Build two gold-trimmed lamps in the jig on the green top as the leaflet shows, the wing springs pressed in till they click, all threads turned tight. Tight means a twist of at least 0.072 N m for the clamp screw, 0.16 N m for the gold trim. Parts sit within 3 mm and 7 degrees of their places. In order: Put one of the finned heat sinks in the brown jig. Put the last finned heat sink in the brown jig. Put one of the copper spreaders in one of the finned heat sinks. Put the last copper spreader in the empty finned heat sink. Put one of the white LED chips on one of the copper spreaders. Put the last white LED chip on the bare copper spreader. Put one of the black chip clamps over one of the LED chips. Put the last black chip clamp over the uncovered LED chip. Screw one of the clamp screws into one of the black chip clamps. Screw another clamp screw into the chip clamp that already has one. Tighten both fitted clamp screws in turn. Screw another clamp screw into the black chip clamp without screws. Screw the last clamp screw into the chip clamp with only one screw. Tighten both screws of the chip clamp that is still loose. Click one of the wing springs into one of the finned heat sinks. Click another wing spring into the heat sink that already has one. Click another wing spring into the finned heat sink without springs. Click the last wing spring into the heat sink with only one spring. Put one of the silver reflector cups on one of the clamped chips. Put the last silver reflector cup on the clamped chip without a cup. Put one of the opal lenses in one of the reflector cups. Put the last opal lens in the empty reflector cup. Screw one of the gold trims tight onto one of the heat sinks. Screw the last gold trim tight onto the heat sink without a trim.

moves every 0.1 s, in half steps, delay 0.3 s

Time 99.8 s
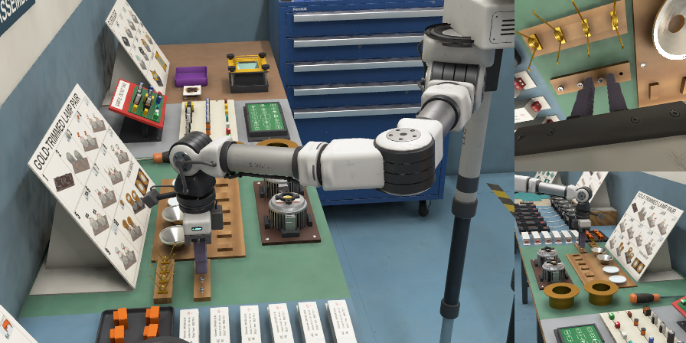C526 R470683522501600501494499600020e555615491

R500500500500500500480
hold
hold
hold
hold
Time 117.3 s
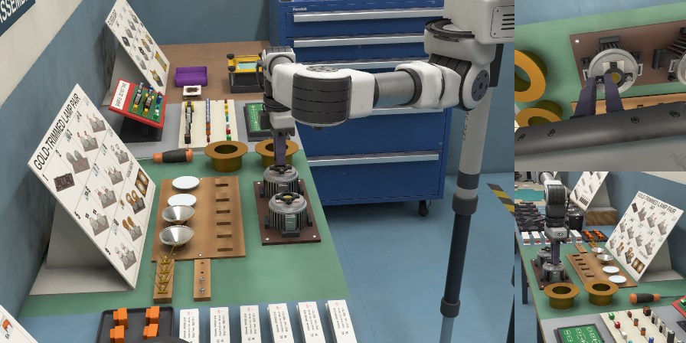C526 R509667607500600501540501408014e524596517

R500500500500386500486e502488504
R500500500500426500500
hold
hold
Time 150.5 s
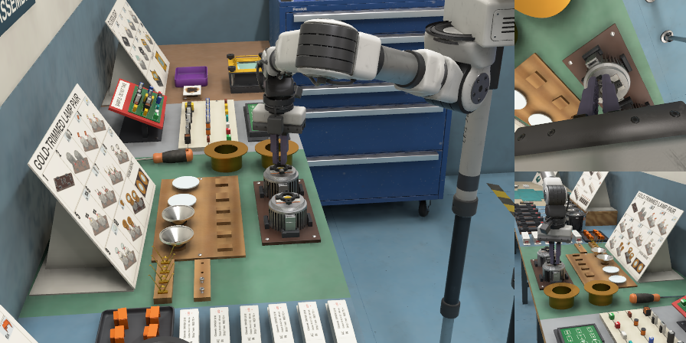C526 R509668607500600501596500473008e526579523

R499532498500628500500
R499532498500626500500
R498532496500626500500
R497532499500628500500
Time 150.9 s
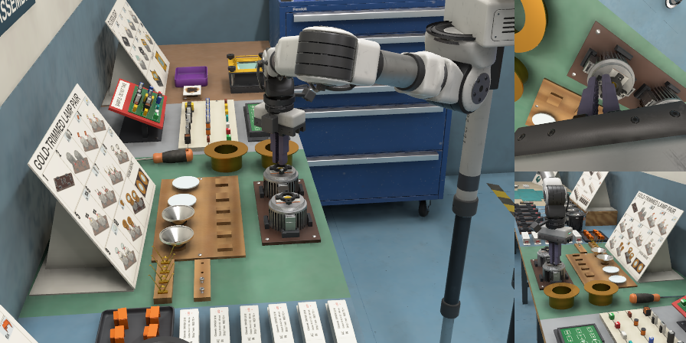C526 R510668607500600501551501414008e525583521

R497532499500628500500
R496532500502626499500
R497532499500626500500
R498532501500626500500
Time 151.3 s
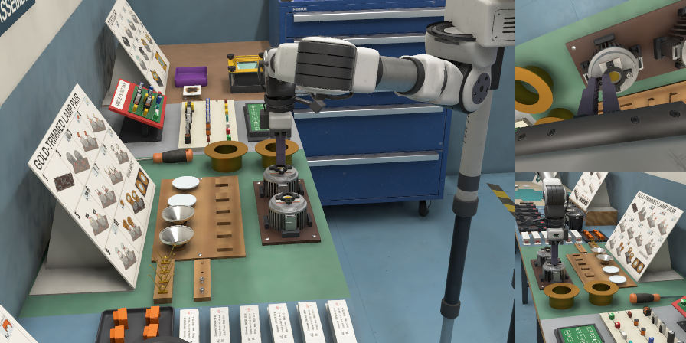C526 R510668607500600500465500406008e525587520

R498532501501626497500e493536494
R500532500499626498500e492540492
R500532500500626500500e494532496
R500532500502628499500
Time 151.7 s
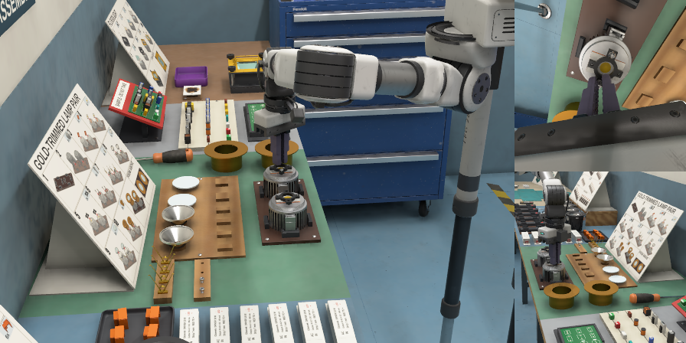C526 R509668607500600500409500458008e525590519

R499532498500628500500
R498532496500626500500
R497532497500626500500
R496532495500628500500
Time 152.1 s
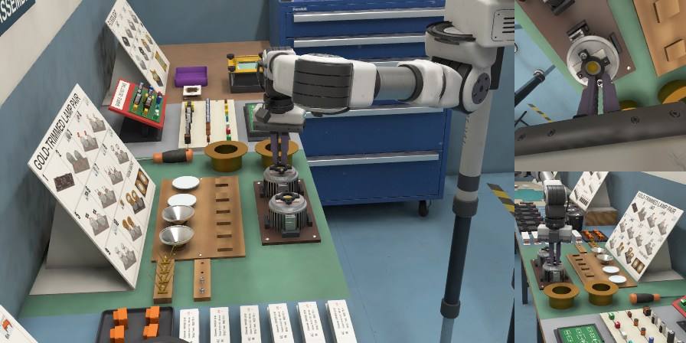C526 R510668607500600500415500553008e524593519

R494532496502628499500
R494532496500626500500
R496504502500502500500
hold
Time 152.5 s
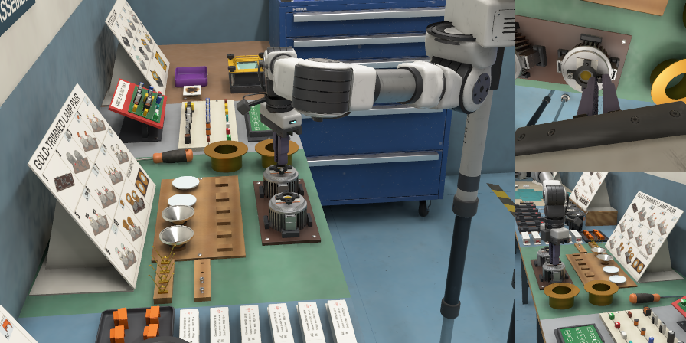C526 R510668607500600500480500598008e524595518

hold
hold
hold
R498514501e496502500
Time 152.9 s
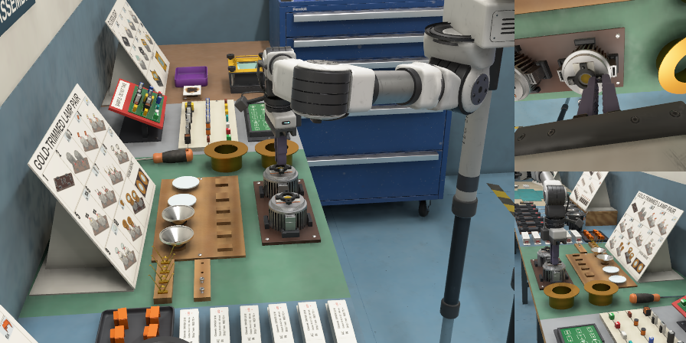C526 R510668607501600500480500598008e524594519

R498522501500508500500e495504498
R497524499502542499500
R497524499502578499500
R497524499502598499500
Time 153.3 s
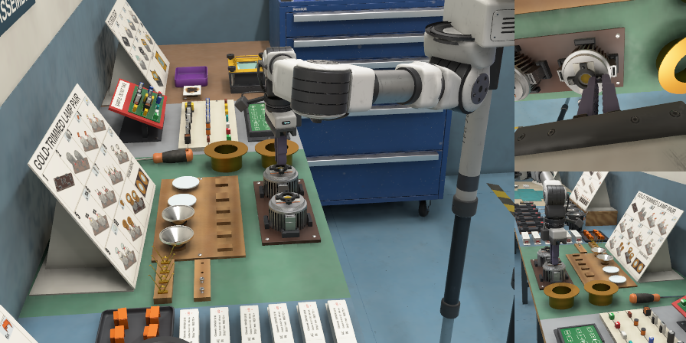C526 R510668607500600500480500598008e524593519

R496524500500596500500
R496524502502562499500
R496524502502526499500
hold
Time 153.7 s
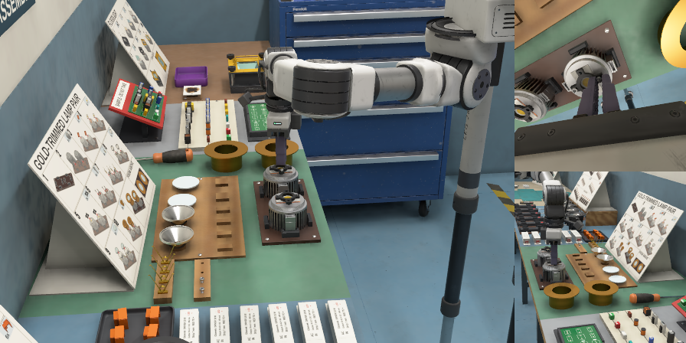C526 R510668606500600500540500592008e524594518

hold
R496524502501542497500
R496524502501580497500
R495524502502598499500
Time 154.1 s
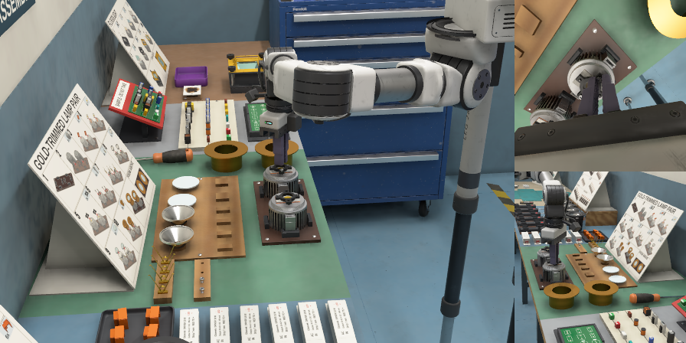C526 R510668606500600500549500587008e524595518

R495524502502594499500
R495524504502562499500
hold
R497524503502508499500
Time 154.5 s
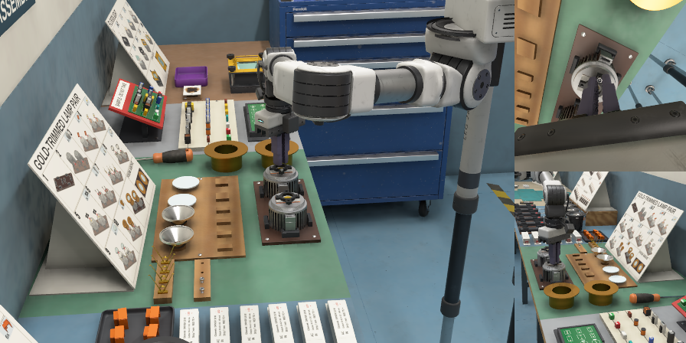C526 R510668606500600500586500552008e524595518

hold
hold
R497514503502502499510
R497506503500502500507
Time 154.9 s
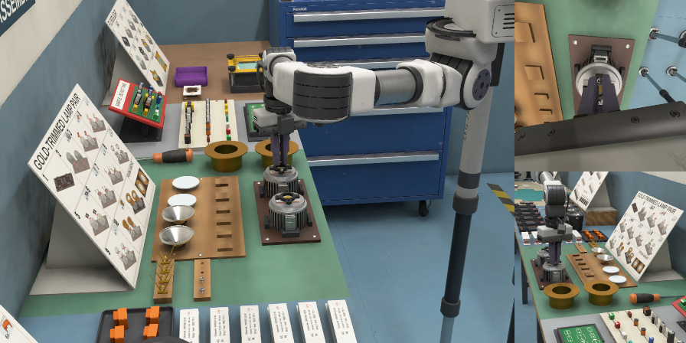C526 R510668606500600500593500536008e524596517

R497504503
hold
R499504503502502499500
hold
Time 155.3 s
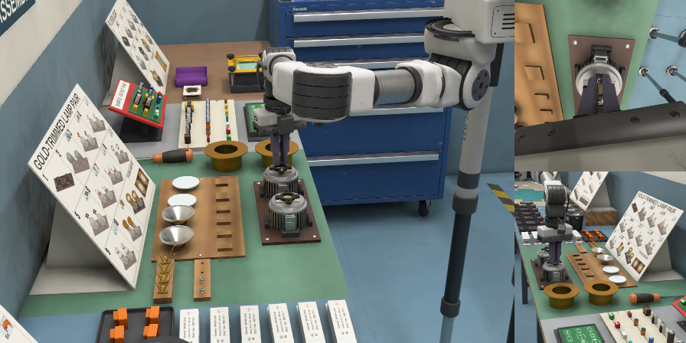C526 R509668606500600500594500535015e524595518

hold
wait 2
R501500502500454500500
R500496500500406500500
R501492497500386500500
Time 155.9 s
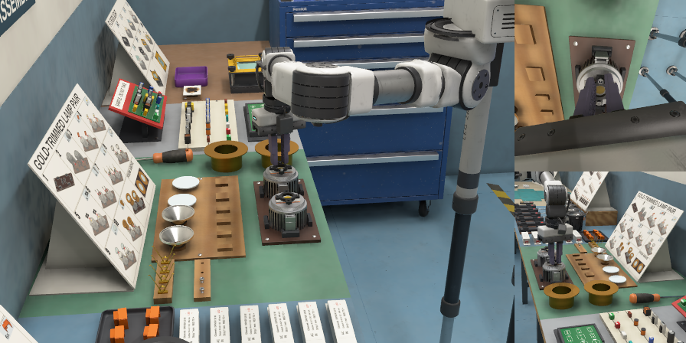C526 R509668606500600500594500535015e524596518

R499490494500384500500
R500494489500382500500
R501498487500382500500
R502500484500384500500
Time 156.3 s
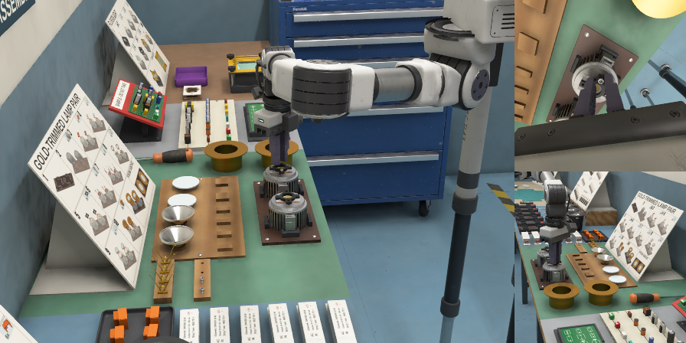C526 R509666606500600500554500584015e525592518

R501500482500384500500
R501500482500382500500
R501500482499382498500
R502500484499382498500
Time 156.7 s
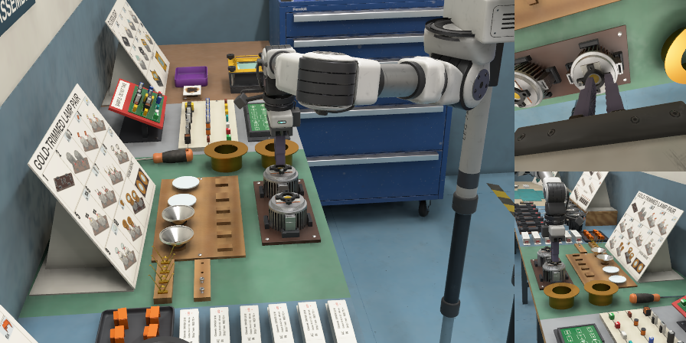C526 R510666603500600500472500596015e528589515

R503502486500382500500
R503502486498384501500
R501500487500384500500
R500500489500382500500e511486495
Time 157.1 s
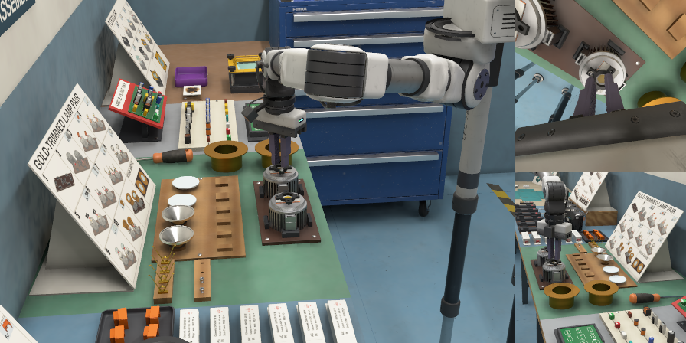C526 R510666600501600500409501541015e531584514

R500502491500382500500e507496495
R501504493500384500500e502518490
R502506495500384500500
R501506497500382500500
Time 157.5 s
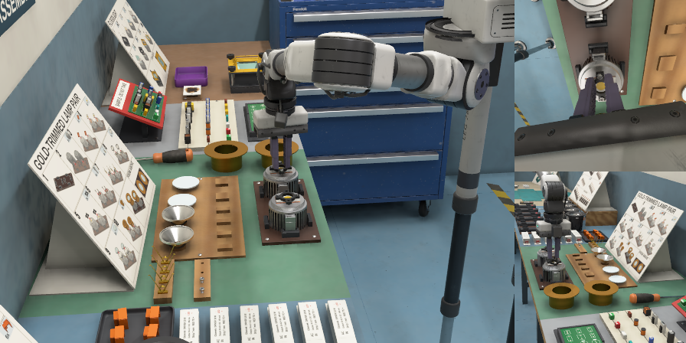C526 R510666597500600501409501458015e533581513

R499504498497390499500
R500506500499430498500
R500508500500474500485
R500506500
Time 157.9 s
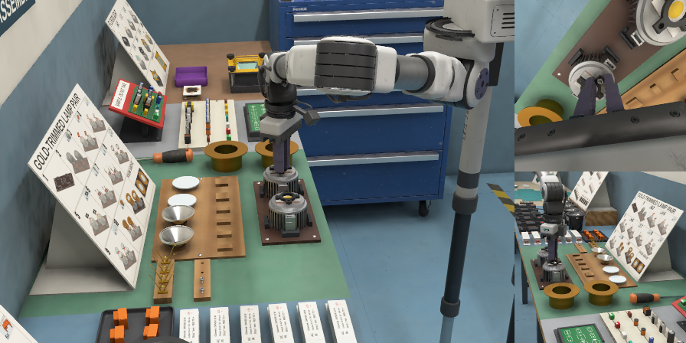C526 R510667596501600501481501402015e533581512

hold
hold
hold
hold
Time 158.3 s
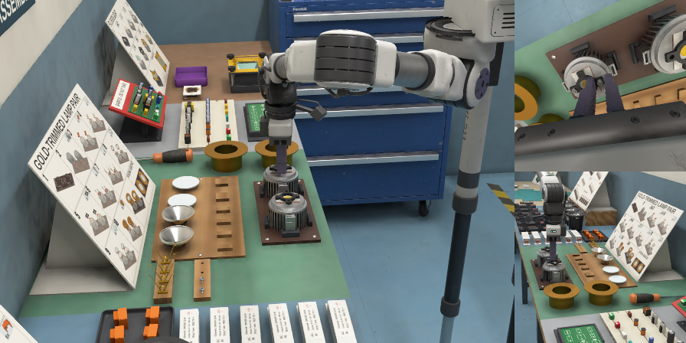C526 R510668596500600501492501400015e533581513

hold
hold
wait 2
R499506498
R499514498
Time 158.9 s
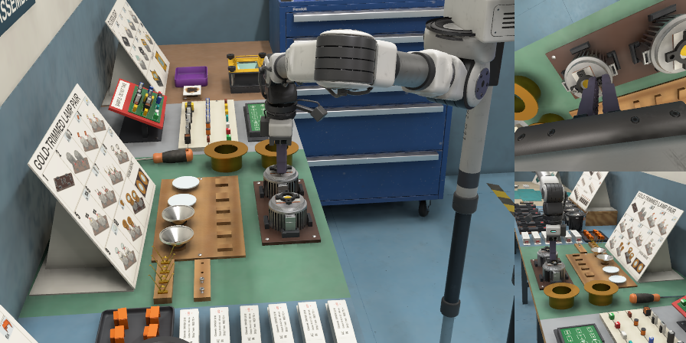C526 R510668596500600501492501400008e533581513

R499522498499508498500
R499524498499548498500
R500524500500594500500
R500524500500618500500e493534494
R500524500499622498500
R500524500499622498500
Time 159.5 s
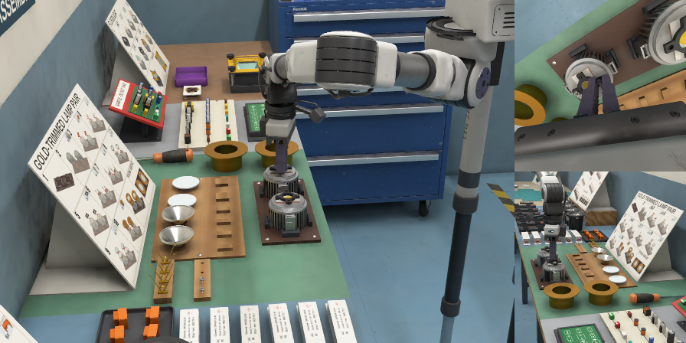C526 R510668596500600501460500408008e533582512

R500524500501624497500
R499524498502624499500
R499524498500624500500
R500524500499622498500
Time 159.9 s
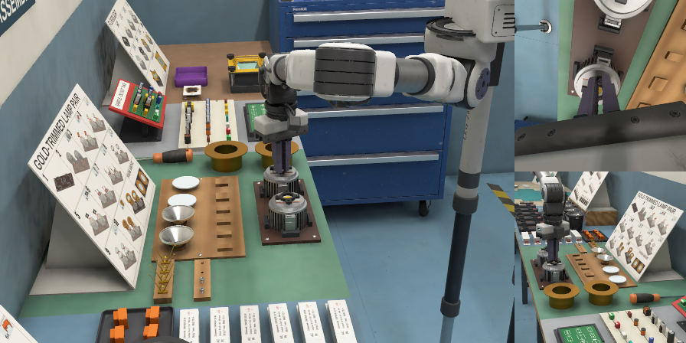C526 R510668596500600501402500481008e532586511

R500524500499622498500
R500524500502624499500
R500524500499624498500
R499524498500622500500
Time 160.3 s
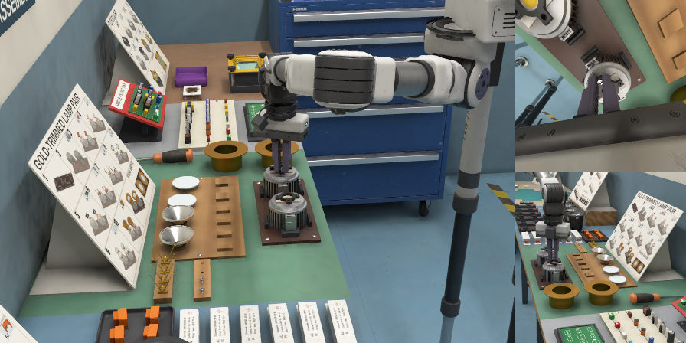C526 R510668596500600501416499554008e532588510

R499524498500622500500
R500524500499624498500
R500524500499616498500
R500524500500574500500
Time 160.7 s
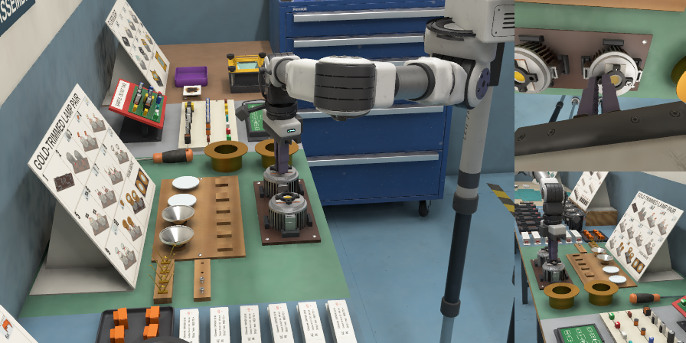C526 R510668596500600501487499599008e532591510

R500524500499530498500
R500524500499508498500
hold
R500524500499508498500
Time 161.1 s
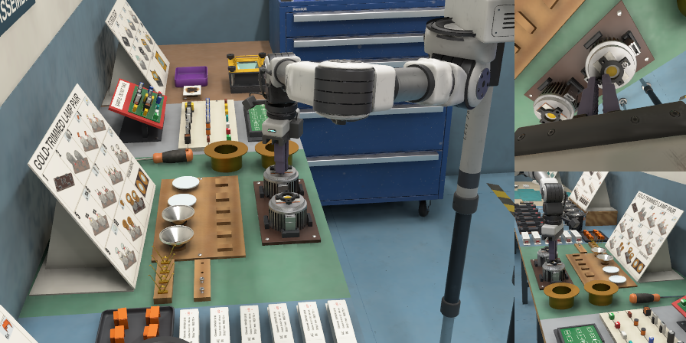C526 R510668596500600501540499592008e532592509

R500524500499540498500
R500524500500578500500
R500524500500596500500
R500524500499592498500e496526495
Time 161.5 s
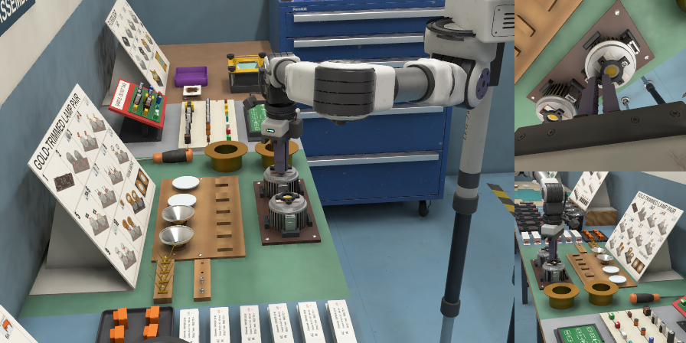C526 R510668596500600501550499587008e532592509

R500524500499560498500e496520500
Re497514499
hold
hold
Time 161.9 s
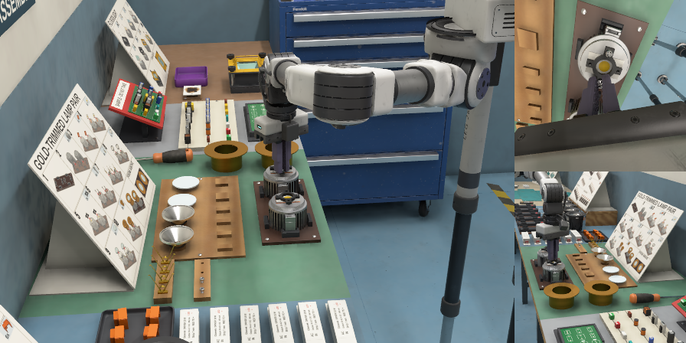C526 R510668596500600501589500546008e532594509

R500514500499502498510
R500506500499502498507
R500504500
hold
hold
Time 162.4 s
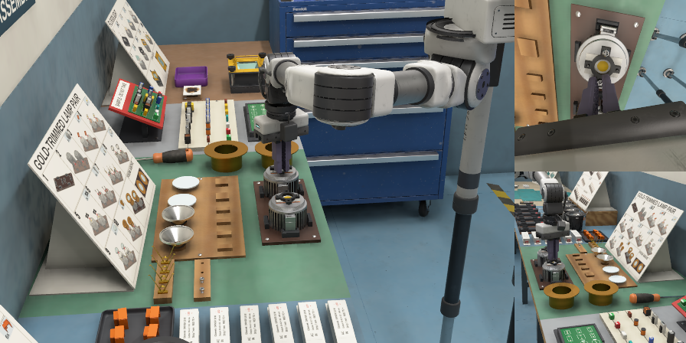C526 R510668596501600500590499543015e532594509

hold
hold
R498498501500456500500
R499492503500412500500
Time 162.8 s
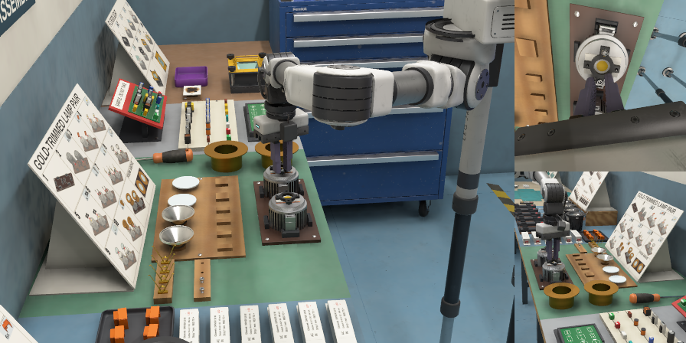C526 R510668596501600500590499543015e532594509

R500490509500394500500
R500492515498392501500
R498496520498390501500
R497500523500390500500
